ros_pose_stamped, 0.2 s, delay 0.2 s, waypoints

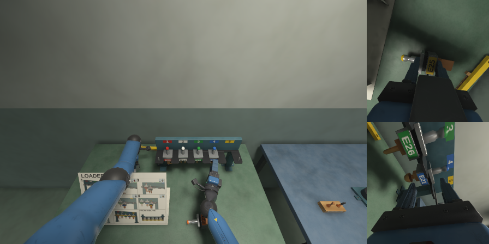R 541 -169 193, 97 -26 -2, -1 -9 100, 61. L 634 329 57, -6 22 -97, 97 24 0, 42. Base. Head 0 42. Camera 114 0 905, 74 0 -67, 0 -100 0
right_pose: {position: {x: 0.5408, y: -0.1685, z: 0.1928}, orientation: {x: 0.583, y: 0.410, z: 0.450, w: 0.537}}
right_gripper: {position: 0.0608}
left_pose: {position: {x: 0.6338, y: 0.3285, z: 0.0568}, orientation: {x: -0.610, y: -0.784, z: -0.070, w: 0.091}}
left_gripper: {position: 0.0418}
base: {forward: 0.0000, left: 0.0000, turn_left: 0.000}
head: {pan: 0.001, tilt: 0.738}

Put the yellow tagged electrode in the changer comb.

right_pose: {position: {x: 0.5088, y: -0.1805, z: 0.2068}, orientation: {x: 0.717, y: 0.284, z: 0.461, w: 0.438}}
left_pose: {position: {x: 0.6338, y: 0.3385, z: 0.1168}, orientation: {x: -0.681, y: -0.713, z: -0.096, w: 0.138}}
left_gripper: {position: 0.0318}
base: {forward: 0.0002, left: -0.0001, turn_left: 0.000}
